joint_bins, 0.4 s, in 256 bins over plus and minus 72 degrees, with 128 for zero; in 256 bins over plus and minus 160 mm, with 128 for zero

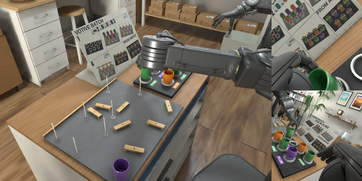R joints 82 72 -84 93 138 -52 -46, 520 -256 187, -3 44 -90, 59 73 34, 81, tips 13 -10 103, 18 89 104, 3 90 105, -11 90 102, -24 88 86. L joints 99 48 -114 105 52 -67 90, 575 233 87, 0 1 -100, -93 -36 0, 45, tips 13 -6 105, 21 -65 105, 6 -64 105, -8 -36 47, -18 -35 43. Torso joints 632. Base. Camera -129 807 662, 63 -46 -62, -59 -81 1

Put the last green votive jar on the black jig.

128 128 128 128 128 128 128 255 128 128 128 128 128 128 128 128 128 128 128 128 128 128 128 124 127 127 126 124 130 130 97 128 128 128 128 128 128 128 128 128 128 128 128 128 128 128 128 128 128 128
